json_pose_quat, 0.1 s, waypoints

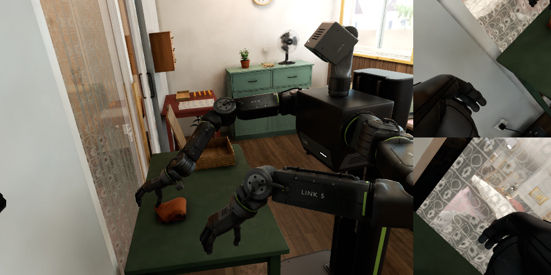R 734 -91 62, 32 -2 -95, 95 -4 32, 50, tips 12 8 104, 17 71 105, 3 71 105, -11 71 102, -23 73 92. L 535 274 161, 0 -1 -100, -98 21 0, 50, tips 12 -8 104, 18 -71 106, 3 -70 105, -11 -71 102, -23 -73 92. Base. Camera 629 774 655, -15 -91 -38, -98 19 -9
{"right": {"position": [0.734, -0.091, 0.062], "rotation": [0.120, 0.714, 0.681, 0.109], "gripper": 0.050, "thumb": [0.012, 0.008, 0.104], "index": [0.017, 0.071, 0.105], "middle": [0.003, 0.071, 0.105], "ring": [-0.011, 0.071, 0.102], "little": [-0.023, 0.073, 0.092]}, "left": {"position": [0.535, 0.274, 0.161], "rotation": [0.001, 0.630, -0.777, 0.003], "gripper": 0.050, "thumb": [0.012, -0.008, 0.104], "index": [0.018, -0.071, 0.106], "middle": [0.003, -0.070, 0.105], "ring": [-0.011, -0.071, 0.102], "little": [-0.023, -0.073, 0.092]}, "base": [0.000, 0.000, 0.000]}

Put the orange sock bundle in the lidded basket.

{"right": {"position": [0.702, -0.085, 0.086], "rotation": [0.075, 0.721, 0.686, 0.069], "gripper": 0.051, "thumb": [0.012, 0.007, 0.105], "index": [0.017, 0.072, 0.105]}, "left": {"rotation": [0.001, 0.632, -0.775, 0.004], "thumb": [0.013, -0.007, 0.105], "index": [0.018, -0.071, 0.105], "ring": [-0.010, -0.071, 0.102]}}
